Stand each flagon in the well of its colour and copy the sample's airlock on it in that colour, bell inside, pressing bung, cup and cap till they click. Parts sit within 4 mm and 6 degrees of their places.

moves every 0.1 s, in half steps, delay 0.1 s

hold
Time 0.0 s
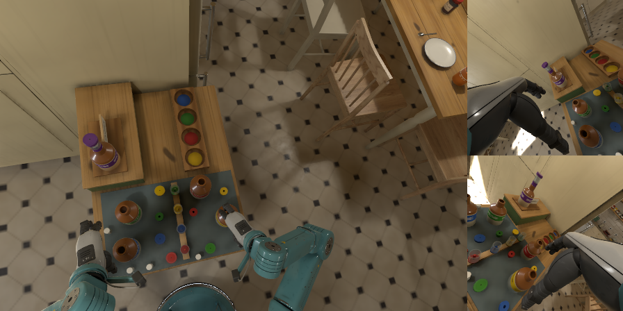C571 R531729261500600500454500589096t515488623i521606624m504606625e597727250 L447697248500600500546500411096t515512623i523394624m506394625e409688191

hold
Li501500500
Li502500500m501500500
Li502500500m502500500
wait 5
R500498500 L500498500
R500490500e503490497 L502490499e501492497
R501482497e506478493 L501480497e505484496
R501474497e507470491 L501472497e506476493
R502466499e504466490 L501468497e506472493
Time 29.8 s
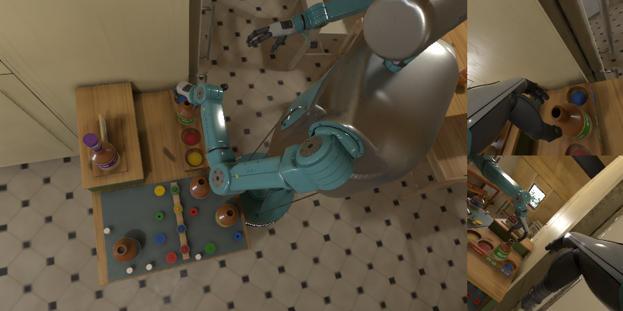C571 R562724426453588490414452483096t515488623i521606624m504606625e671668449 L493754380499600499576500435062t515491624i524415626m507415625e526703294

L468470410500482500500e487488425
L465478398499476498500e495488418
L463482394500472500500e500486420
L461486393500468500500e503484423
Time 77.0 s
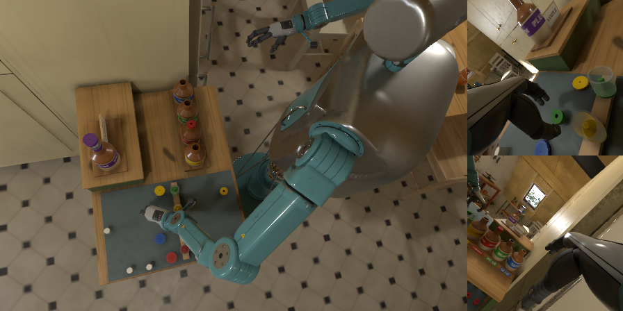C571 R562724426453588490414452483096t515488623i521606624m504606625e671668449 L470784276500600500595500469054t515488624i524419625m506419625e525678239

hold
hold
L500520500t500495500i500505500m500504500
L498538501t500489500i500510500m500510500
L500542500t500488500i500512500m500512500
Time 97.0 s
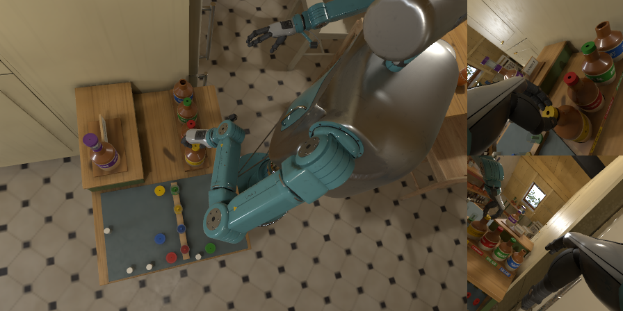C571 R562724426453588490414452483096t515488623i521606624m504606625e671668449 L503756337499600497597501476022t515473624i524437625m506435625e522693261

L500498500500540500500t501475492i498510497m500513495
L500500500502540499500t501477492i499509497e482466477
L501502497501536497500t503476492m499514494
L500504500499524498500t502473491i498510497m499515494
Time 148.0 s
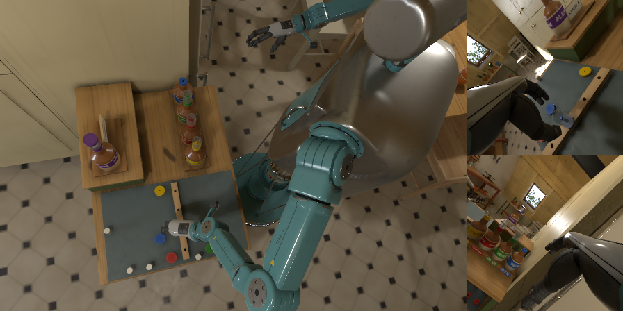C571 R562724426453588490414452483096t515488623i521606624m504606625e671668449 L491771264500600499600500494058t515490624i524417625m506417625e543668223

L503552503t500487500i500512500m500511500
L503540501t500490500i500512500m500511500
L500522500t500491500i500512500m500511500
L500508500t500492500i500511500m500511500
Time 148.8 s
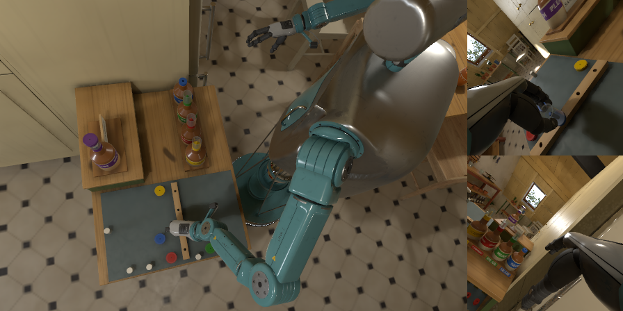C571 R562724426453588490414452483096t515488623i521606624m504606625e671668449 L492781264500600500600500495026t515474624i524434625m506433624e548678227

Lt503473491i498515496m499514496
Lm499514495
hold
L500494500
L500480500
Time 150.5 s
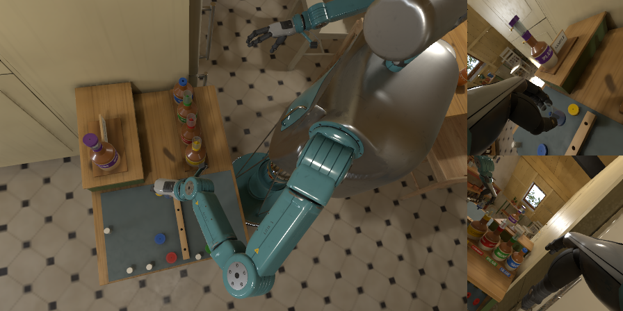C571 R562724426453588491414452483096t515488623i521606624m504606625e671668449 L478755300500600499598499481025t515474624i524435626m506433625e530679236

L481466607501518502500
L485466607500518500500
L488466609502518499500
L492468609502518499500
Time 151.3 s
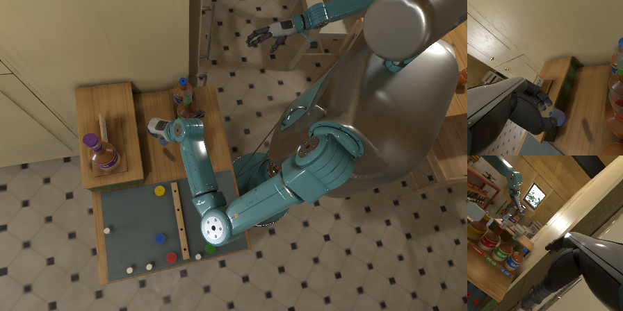C571 R562724426453588490414452483096t515488623i521606624m504606625e671669449 L474742343500600500591500458025t515474624i524435626m506433625e520693263

L510472610500518500500
L515476611502516499500
L518476609502516499500
L522478608501514502500
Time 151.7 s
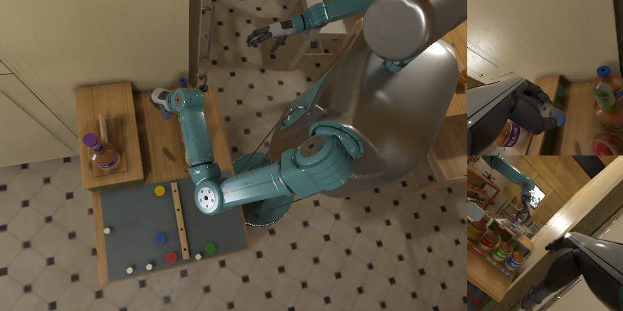C571 R562724426453588491414452483096t515488623i521606624m504606625e671669449 L477736369501600500584500445025t515474624i524435626m506433625e516695288

L527482608501514502500
L531486608500512500500e500484595
L533492603500510500500
L534500594502508499500
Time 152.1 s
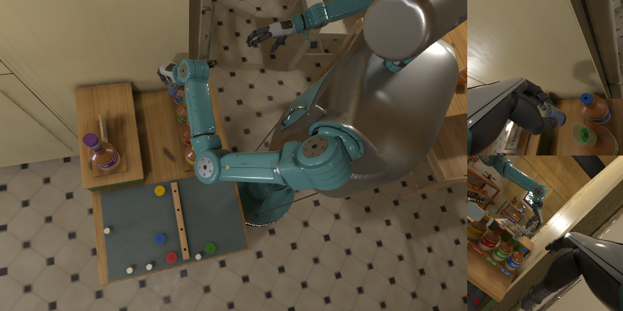C571 R562724426453588491414452483096t515488623i521606624m504606625e671669449 L482733389500600500579500438025t515474624i524435626m506433625e516693303

L529508572
L520516544
L511518521501500502500
hold
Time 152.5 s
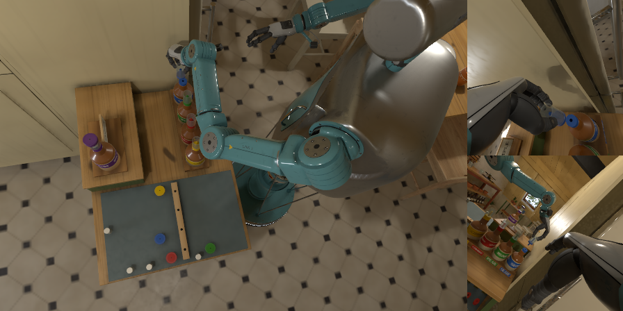C571 R562724426453588490414452483096t515488623i521606624m504606625e671669449 L488735405501600500576500436025t515474624i524435626m506433625e520691318

Lt502473490m500513495
hold
hold
hold
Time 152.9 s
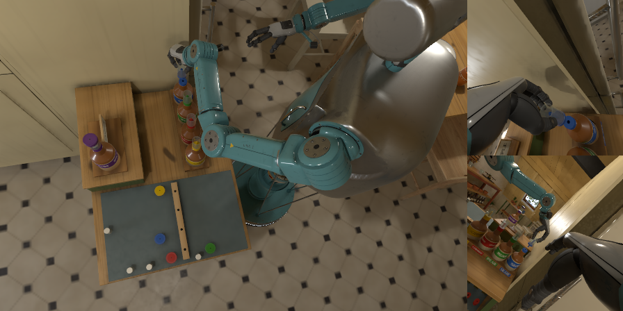C571 R562724426453588490414452483096t515488623i521606624m504606625e671669449 L488735406500600500576500435025t515474624i525435626m507433625e520691318

hold
hold
L504514500
L507526501
L504532500
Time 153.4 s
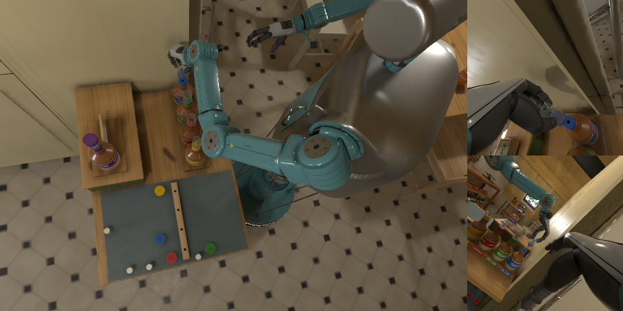C571 R562724426453588490414452483096t515488623i521606624m504606625e671668449 L488736406500600500576500435025t515474624i525435626m507433625e520692317

L500530500503500501500
L500528500
L502526499500500500500
L502524499
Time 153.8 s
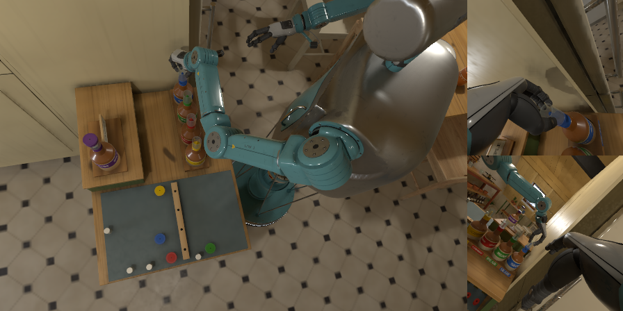C571 R562724426453588490414452483096t515488623i521606624m504606625e671669449 L489743406500600501576501435024t515474624i525435626m507433625e523694317

L502522499
L503520497
L504524494
L501524493
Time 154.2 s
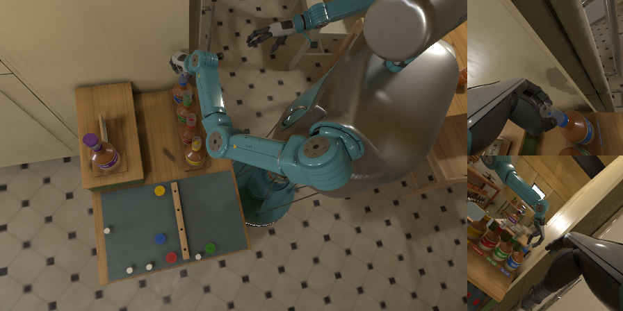C571 R562724426453588490414452483096t515488623i521606624m504606625e671668449 L489746406499600502576502435024t515474624i525435625m507433625e523694318

hold
hold
L501514497t502480494i498511497m499510497
L500504500t501493499i499504499m500504499
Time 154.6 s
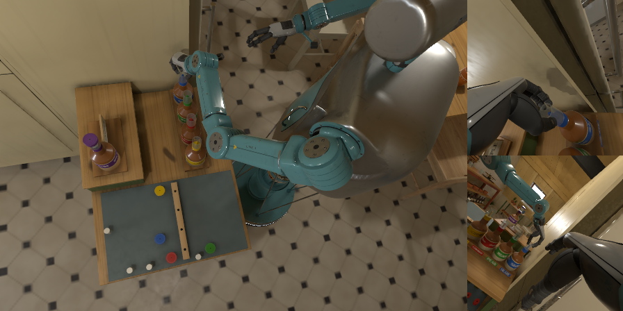C571 R562724426453588490414452483096t515488623i521606624m504606625e671669449 L489746406499600502576502435025t514474624i525435625m507433625e523694318

L500504500t500501500i500499500m500499500
Lt500501500
Lt500501500i500498500m500498500
Lt500501500i500497500m500498500
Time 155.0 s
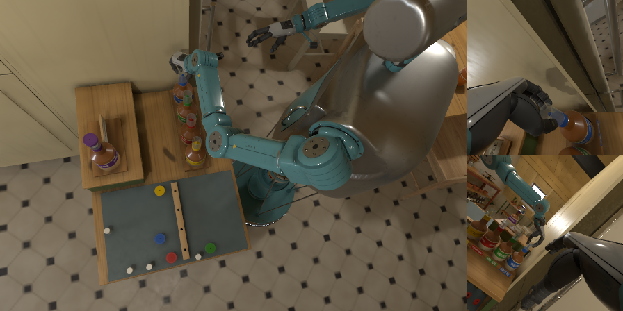C571 R562724426453588490414452483096t515488623i521606624m504606625e671669449 L489746406500600501576501435029t514476624i525434626m507432625e523694318

Lt500505500i500492500m500494500
Lm500494500
Lt501503500m500497500
L500496500i499498500m500498501
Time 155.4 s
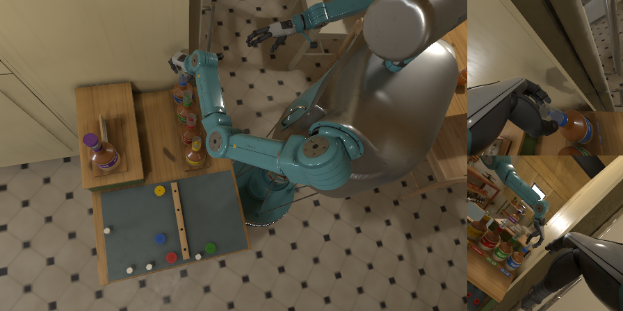C571 R562724426453588490414452483096t515488623i521606624m504606625e671668449 L489746406500600501576501435040t514481624i525426626m507426625e523694318

L500484500t501502501i499498500
L497470499m500499500
L498464494t500501500
L495462483e482492482
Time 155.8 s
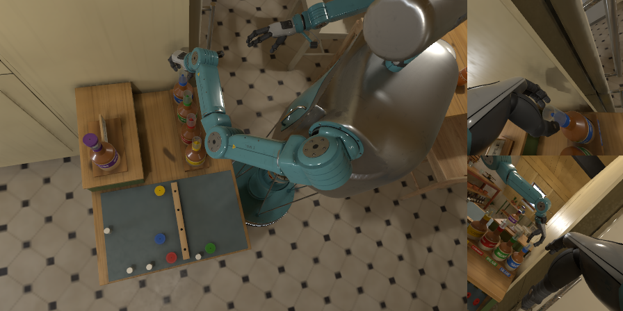C571 R562724426453588490414452483096t515488623i521606624m504606625e671668449 L489741405500600501576501435043t515482625i524424626m507425625e522694317

L487466458500498500500e476498458
L477470432500496500500
L470480411499492498500
L466486401499490498500
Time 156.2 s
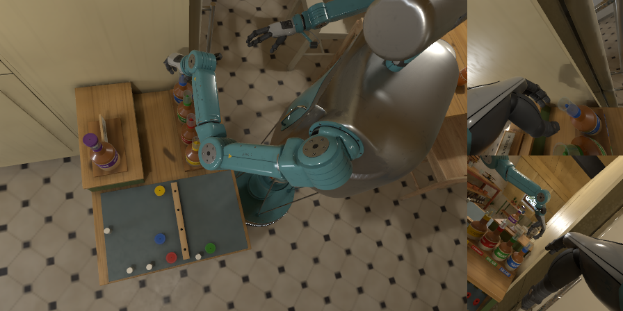C571 R562724426453588490414452483096t515488623i521606624m504606625e671668449 L486735395499600501578501437043t515482624i524424626m507424625e518694309

L465490398500488500500
L462494397500486500500
L462498397497484499500e491492415
L460500397497484499500e492488417
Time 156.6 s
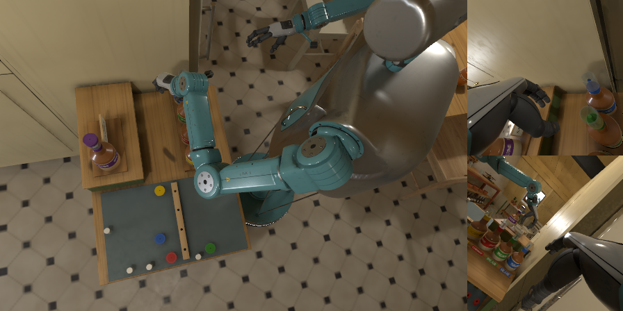C571 R562724426453588490414452483096t515488623i521606624m504606625e671668449 L478733374499600501583501445043t515482624i524424626m507424625e516695291

L459502398499482498500e497486419
L459502398500482500500
L459502400500482500500
L457504401498482501500
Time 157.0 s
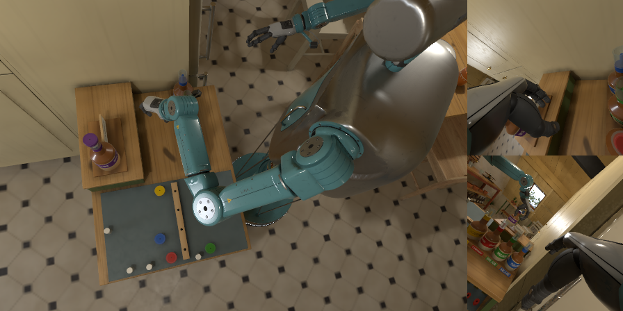C571 R562724426453588490414452483096t515488623i521606624m504606625e671668449 L469733352500600501590501456043t515482624i524424626m507424625e515692273

L455506400497480499500
L455508400499480498500
L455508400500480500500
L455510400500480500500
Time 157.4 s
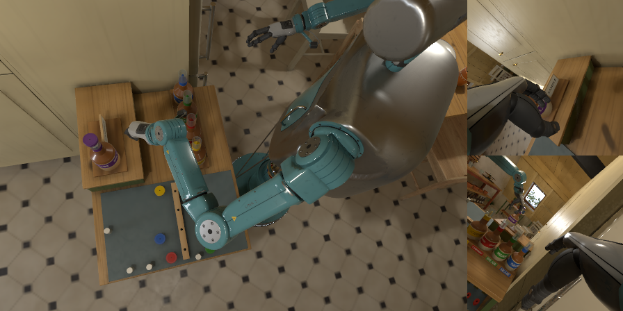C571 R562724426453588490414452483096t515488623i521606624m504606625e671668449 L460735331500600501595500469043t515482624i524424626m507424625e517687259

L453510400498480501500e506466450
L454512402498480501500
L452512403500480500500
L452514403500480500500
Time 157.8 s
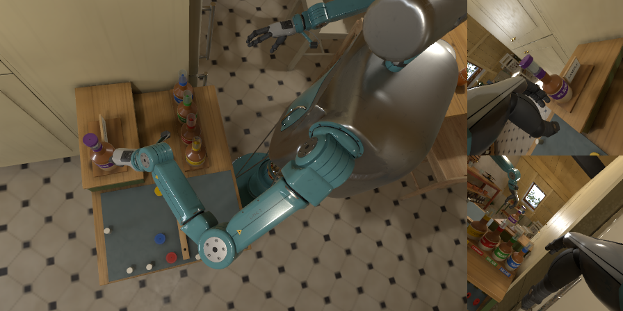C571 R562724426453588490414452483096t515488623i521606624m504606625e671669449 L448737308500600500599500485043t515482624i524424626m507424625e519679247

L451516401500482500500
L450520404498484501500
L448522404498484501500
L449524406500484500500
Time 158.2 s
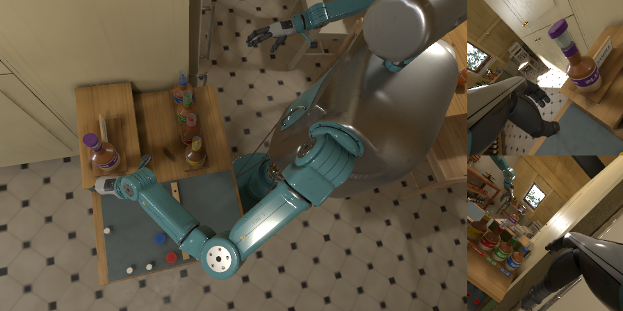C571 R562724426453588490414452483096t515488623i521606624m504606625e671669449 L439741290500600500600500495043t515482624i524424626m507424625e519677243

L450530408500486500500
L449536413498488501500
L454546424498490501500
L461552436
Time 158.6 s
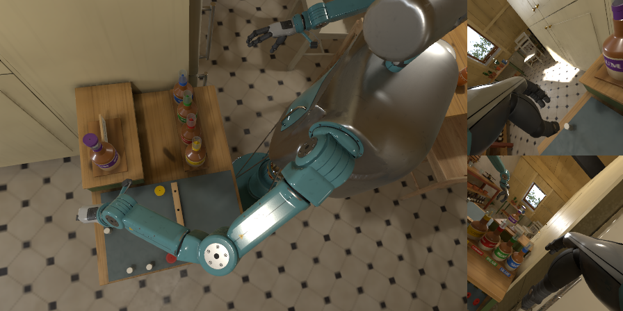C571 R562724426453588490414452483096t515488623i521606624m504606625e671669449 L428747271501600500600499505043t515482624i524424626m507424625e518677245

L475548460
L489538483498498501500
L497522497
L500508500
